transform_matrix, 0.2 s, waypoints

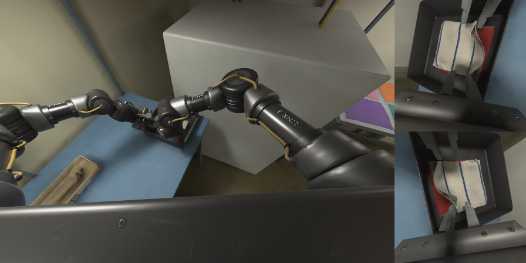R 511 92 77, 51 8 -85, 81 -37 45, 24. L 562 207 77, 28 -43 -86, -82 36 -45, 24. Base. Head -3 57. Camera 120 -3 671, 54 -3 -84, -5 -100 0
right matrix: 0.284 0.809 0.515 0.511 0.924 -0.375 0.079 0.092 0.256 0.453 -0.854 0.077; gripper: 0.024
left matrix: -0.505 -0.815 0.283 0.562 -0.827 0.364 -0.427 0.207 0.245 -0.450 -0.859 0.077; gripper: 0.024
base: 0.000 0.000 0.000
head: -0.051 1.001

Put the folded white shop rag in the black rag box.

right matrix: 0.288 0.816 0.500 0.512 0.921 -0.379 0.088 0.091 0.262 0.436 -0.861 0.096
left matrix: -0.507 -0.822 0.261 0.564 -0.825 0.374 -0.424 0.205 0.251 -0.430 -0.867 0.097
